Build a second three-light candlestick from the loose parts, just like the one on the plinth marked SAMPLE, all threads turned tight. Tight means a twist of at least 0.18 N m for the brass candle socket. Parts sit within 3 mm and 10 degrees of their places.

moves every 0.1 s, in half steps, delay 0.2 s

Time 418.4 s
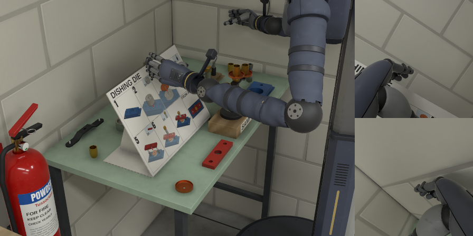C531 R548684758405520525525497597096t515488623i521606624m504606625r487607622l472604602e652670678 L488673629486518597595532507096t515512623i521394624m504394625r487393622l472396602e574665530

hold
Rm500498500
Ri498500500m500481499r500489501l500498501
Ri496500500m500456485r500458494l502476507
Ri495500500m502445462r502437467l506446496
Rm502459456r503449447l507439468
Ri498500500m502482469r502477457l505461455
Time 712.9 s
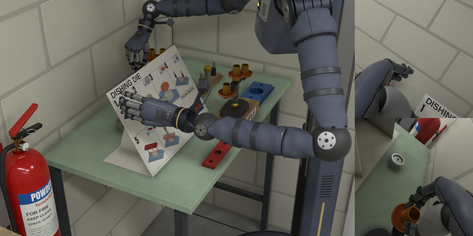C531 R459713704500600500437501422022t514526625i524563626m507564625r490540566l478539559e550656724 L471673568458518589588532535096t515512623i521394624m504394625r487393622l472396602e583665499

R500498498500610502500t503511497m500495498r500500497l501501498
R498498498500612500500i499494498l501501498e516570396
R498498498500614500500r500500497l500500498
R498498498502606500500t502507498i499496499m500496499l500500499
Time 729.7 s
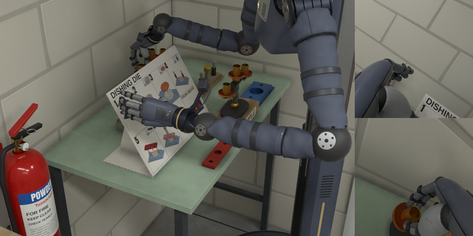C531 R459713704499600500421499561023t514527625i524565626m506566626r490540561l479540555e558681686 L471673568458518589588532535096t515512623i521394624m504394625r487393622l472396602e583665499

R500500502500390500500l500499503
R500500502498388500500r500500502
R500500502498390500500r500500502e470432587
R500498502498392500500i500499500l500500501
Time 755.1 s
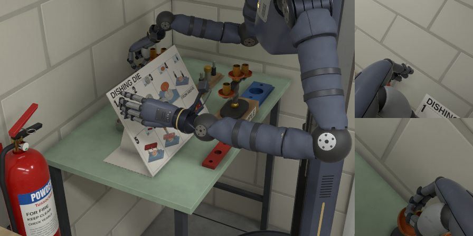C531 R458714703499600499404500527000t521544620i523556623m506561623r490542557l478541551e561678697 L471673567458518589588531536096t515512623i521394624m504394625r487393622l472396602e584665499

Rt492489501i500506501m500506501r500499501l501500501
Rt496492500i500506501m500502500r499500503
R498500500t500494501i500506501r499499504l501499505 L500500498
R500498498t503497501r499499507l500499504 L500500498
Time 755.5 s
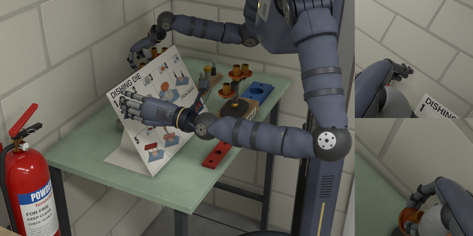C531 R459714705500600500404500528026t511526623i524564624m507571625r491541557l478541551e562678697 L472673568458518589588532535096t515512623i521394624m504394625r487393622l472396602e583666499

R500494498t504500501
R502490500i500501500r500500504l500500502
R500492500i500501500
Rt501501500r500500501l500500502
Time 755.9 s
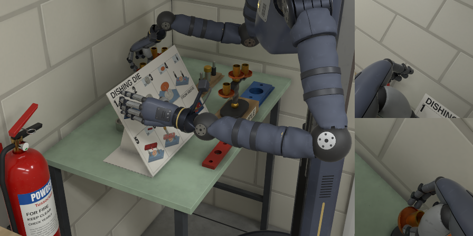C531 R459714704500600500404500528034t513521624i524569625m507571625r490540564l479540556e562678697 L471673568458518589588532535096t515512623i521394624m504394625r487393622l472396602e583665499

Rr500500501l500500502
hold
R502500502t500498500i500502500m500502500
R505498506l501500501
R507498511
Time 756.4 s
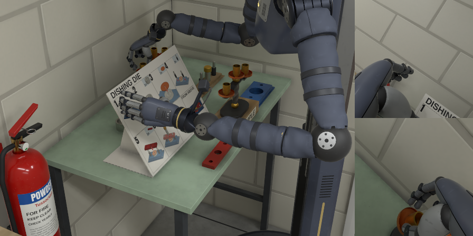C531 R459713704500600500404500528033t515522624i524570625m507571625r490540566l478539559e561678697 L471673568458518589588532535096t515512623i521394624m504394625r487393622l472396602e583665499

R509498513
R509498511500496500500t501502500
R505498508500486500500t501508499i500498500m499498500r500500499l500500499
R500500502500470500500t501501500i500501500m499500500r500501500l500499500
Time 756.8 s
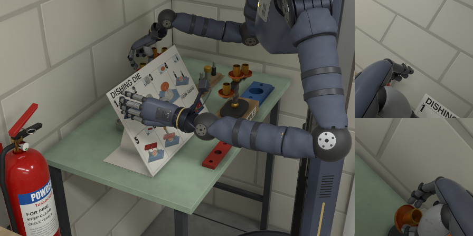C531 R460713706500600500404500528037t514521624i524572625m507573625r490540566l479539559e563677698 L472673568458518589588532535096t515512623i521394624m504394625r487393622l472396602e583665499

R500502500500442500500t501507499i500497500m500497500r500500499l500500499
R500500500500420500500t500498500i500499500m500499500r500500501l500500501
R500500502500410500500
R500498502498410500500t499499500i500498500m500497500e466448560
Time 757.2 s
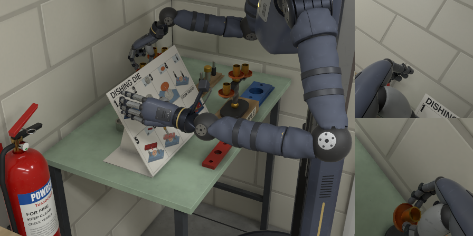C531 R461713707500600500400500504032t515525624i524572625m506572625r490541566l479539559e564673707 L472673568458518589588532535096t515512623i521394624m504394625r487393622l472396602e583665499

R500498502498410500500t500505500m500498500r500500499l500500499
R498498498498420502500t500499500i500500501m500500501r500500499l501500500
R498498500498454502500t500504500i500498500m500498500l500500499
Rt501514496i499492498m500492498r500500498l500500498
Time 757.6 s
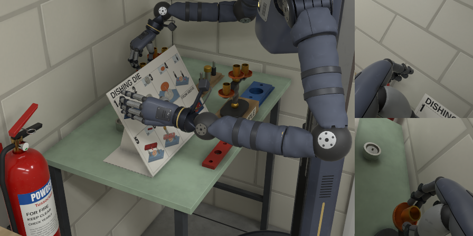C531 R461713707501600501419501442028t515526624i524569625m506569625r490540566l479539560e557662720 L472672568458518589588532535096t515512623i521394624m504394625r487393622l472396602e583665499

Rt502522494i499488497m500488496r500500497l500500497
R500498498500500500500t502517495i499492498m500493497r500500497
Rt503525490i498488496m499490495r500500497l501501498
R498500496t503528489i498487496m499488495r500500497l501501498
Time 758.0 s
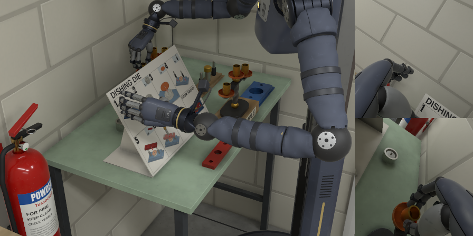C531 R461713708500600500432500426019t515530623i523565624m506565624r490540564l479539557e553660722 L472673568458518589588532535096t515512623i521394624m504394625r487393622l472396602e583665499

R498506496t503530488i498485495m499487495l501501498
R498512496500512500500r500500497l500500498
R500512498500550500500l500500498
R500512498500586498500t505531487i498487496m500489496r500501497l500500498e558532476
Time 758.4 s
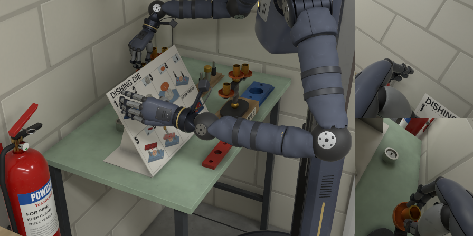C531 R461713708500600500432500426018t515530623i523563624m505563623r490540561l479540555e553660722 L472672568458518589588532535096t515512623i521394624m504394625r487393622l472396602e583665499

R498512498500602500500i498488496l500501498e556548452
R498512500500604500500t511530487m500486494e539560428
R498510500498596500500t514529488m500487495r499501499l500501499e520562414
R498508498500584500500t514524491i497489496m500489495
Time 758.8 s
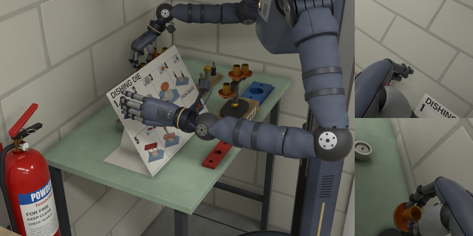C531 R461714707500600501405500470016t507532623i524562624m505564624r490541558l479541552e562666717 L472672568458518589588532535096t515512623i521394624m504394625r487393622l472396602e583665499

R500506496500554500500t507509498i498495498m500497498r500501500
R499506494500522500500t500498501i500499500m500503501r501499500
Rt501496501i500501500m500503501
Rt502495501i500502500m500504501
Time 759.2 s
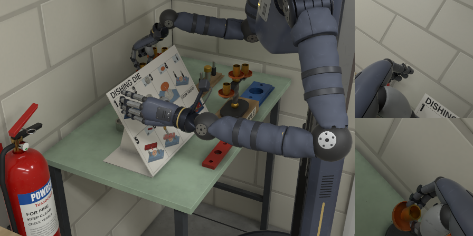C531 R461714708499600500403499526013t504534621i524563625m506562623r490542557l478542551e564676701 L472672568458518589588532535096t515512623i521394624m504394625r487393622l472396602e583665499

Rt502496500i500504500m500505500
Rt505493501i500505500m500506500r500499502l500500502
Rt508494502m500503501r499501505l500499503
R500498500t507496502i499503501m501501501r499500505
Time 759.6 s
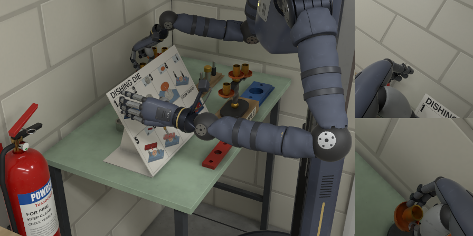C531 R461715707500600500404500528022t505529622i524565625m506567624r491541557l478542551e564676700 L472673568458518589588532535096t515512623i521394624m504394625r487393622l472396602e584665499

R500494500t505499501m501500501r500499504l501498505
R500490500t503500500r500499503
R500492500t502500500l500500503
Rr500500502l500500502
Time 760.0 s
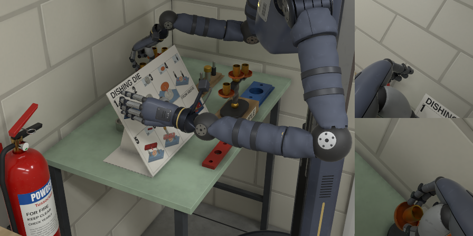C531 R461714707500600500404500528032t513523624i524570625m506570625r490540562l478540555e564676700 L472673568458518589588532535096t515512623i521394624m504394625r487393622l472396602e584665499

Rr500500502
hold
Rt500498500i500502500m500502500r500501501l500500501
hold
R500498500i500502500m500502500
hold
R500498500
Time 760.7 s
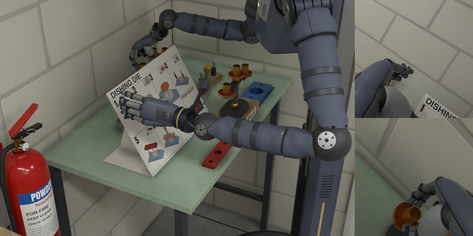C531 R461713707500600500404500528035t514522624i524572626m507572625r490540566l479539559e564676701 L472673568458518589588532535096t515512623i521394624m504394625r487393622l472396602e583665499

R500486502
R502466504500498500500t501499500i500501500m500501500
R505456510500488500500
R510458517500476500500
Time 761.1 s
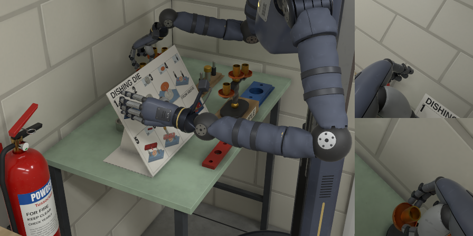C531 R461712707500600500404500528036t514521624i524573626m507573626r490540566l478539560e564676701 L472673568458518589588532535096t515512623i521394624m504394625r487393622l472396602e583665499

R514464525500468500500
R519470532500466500500t500499500i500501500m500501500
R522474536500466500500
R522476538500468498500t500498500m500501500
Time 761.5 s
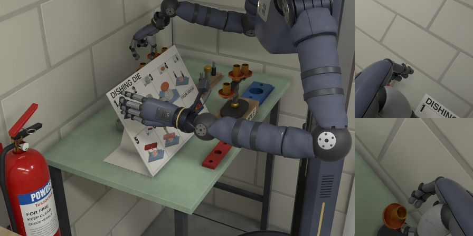C531 R463703710500600500401500513038t515520624i524573626m507574626r490540566l479539560e565671709 L472673568458518589588532535096t515512623i521394624m504394625r487393622l472396602e583665499

R520478540500468498500t500499500
R520480542498468500500t500499500i500501500m500501500
R520482540498472500500
R517484534500478500500
